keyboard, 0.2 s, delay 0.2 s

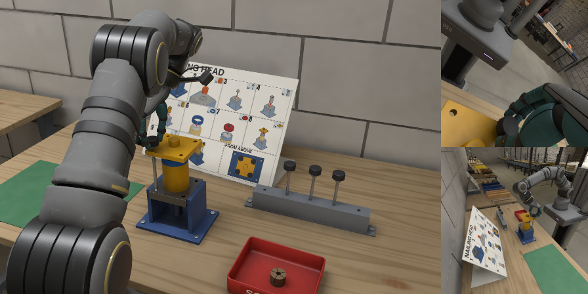R -139 381 745, 0 100 0, -69 0 -72, 23, tips 12 21 105, 21 56 106, 5 57 106. Base. Camera 605, 0 47 88, 100 0 0

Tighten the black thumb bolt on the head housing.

> a1 e25 x17 thumb 0 2 -1 index 0 -1 -1 middle 0 -1 -1
